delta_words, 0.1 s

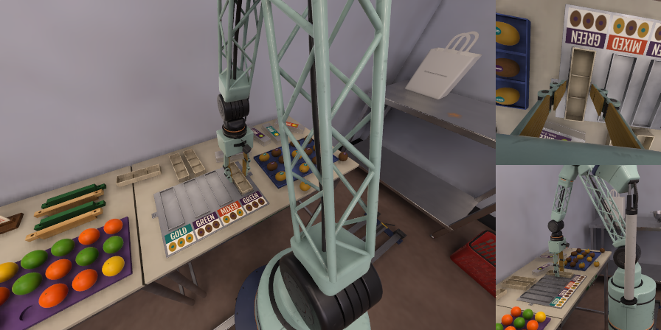R -49 592 512, 0 100 0, -87 0 -50, 66. Base. Head -30 46. Camera 1493, 0 72 69, 100 0 0

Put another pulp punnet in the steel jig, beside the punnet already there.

R up 5 tipaway 0
